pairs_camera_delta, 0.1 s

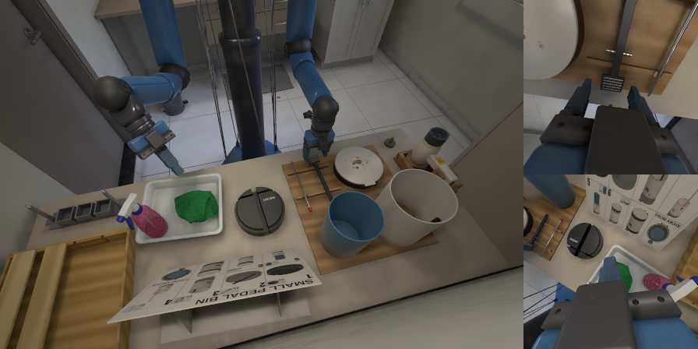R -224 -12 620, 50 75 43, -64 65 -41, 0. L 206 -78 913, 4 56 83, -97 22 -10, 68. Base. Camera 1560, -5 -56 -83

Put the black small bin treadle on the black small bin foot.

R: position x=+1 y=+0 z=+0 grip=+1 | L: position x=-1 y=+4 z=+7
